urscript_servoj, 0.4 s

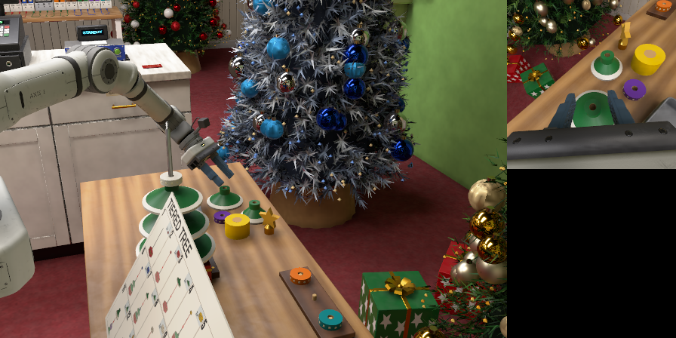R joints -34 83 48 -56 67 -54, 731 253 798, 40 -65 -64, -86 -51 -1, 48. Torso joints 572. Camera 83 -911 1429, 49 77 -41, 84 -54 0
servoj([-0.6010, 1.4422, 0.8441, -0.9783, 1.1702, -0.9504])
rq_move(143)
set_torso([0.572])

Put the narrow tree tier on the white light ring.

servoj([-0.6007, 1.4442, 0.8450, -0.9835, 1.1638, -0.9455])
